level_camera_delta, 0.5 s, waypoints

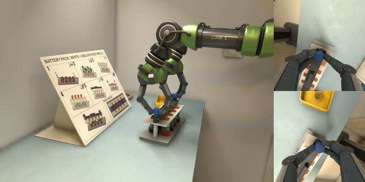R 163 237 876, 18 98 3, 96 -18 20, 18, tips 0 -19 145, 12 15 146, -12 16 147. L 72 237 679, 18 98 -4, -97 18 17, 18, tips 0 19 145, 12 -16 147, -12 -16 146. Base. Camera 348, 1 25 97, 100 -4 0

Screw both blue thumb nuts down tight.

R500500500501507501485t500508498i500496499m500495498 L499499501501507501485t500492497i500505498m500505499 B500500500
